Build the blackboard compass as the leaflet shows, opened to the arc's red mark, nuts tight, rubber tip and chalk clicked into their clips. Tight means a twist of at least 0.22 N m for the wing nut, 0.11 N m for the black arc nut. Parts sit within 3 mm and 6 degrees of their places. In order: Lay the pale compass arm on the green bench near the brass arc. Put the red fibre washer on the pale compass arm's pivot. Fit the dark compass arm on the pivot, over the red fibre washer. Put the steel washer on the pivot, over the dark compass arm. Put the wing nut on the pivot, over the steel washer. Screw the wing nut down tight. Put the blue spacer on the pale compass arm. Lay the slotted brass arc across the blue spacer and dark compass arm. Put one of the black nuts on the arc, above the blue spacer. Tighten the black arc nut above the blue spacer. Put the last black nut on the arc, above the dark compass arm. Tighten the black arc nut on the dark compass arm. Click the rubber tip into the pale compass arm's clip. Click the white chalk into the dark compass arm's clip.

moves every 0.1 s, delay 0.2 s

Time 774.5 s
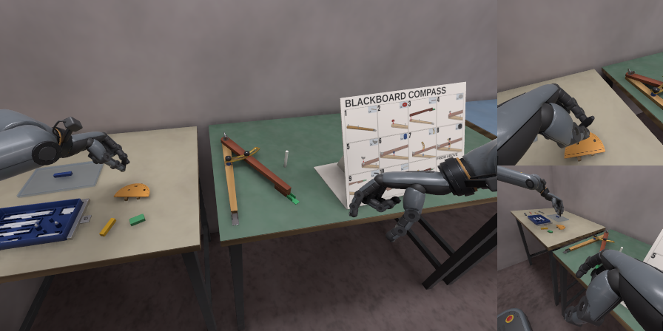C540 R559593318462587468436500577036t517510624i527582625m506544575r487540567e614596240 L420599368541591503513497401000t516465624i524442625m506455565r487458558e376545255 E490539

L547510490504521516500
L547510489507520514500
L547510488509520513500
L547510487511520512500e506507512
L546511487513520511500e506509511
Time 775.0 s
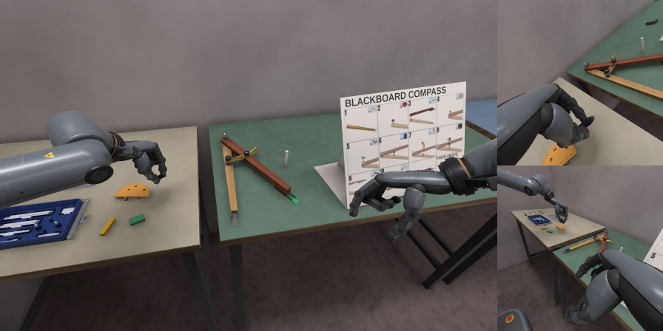C540 R559593318462587468436500577036t517510624i527582625m506544575r487540567e614596240 L442604362516599501479504402000t516465624i524442625m506455565r487458558e379547262 E490539

L546511487514521510500e506514511
L546511487515521510500e507517513
L545510487515521510500
L545512487514520510500
L545511488514520510500
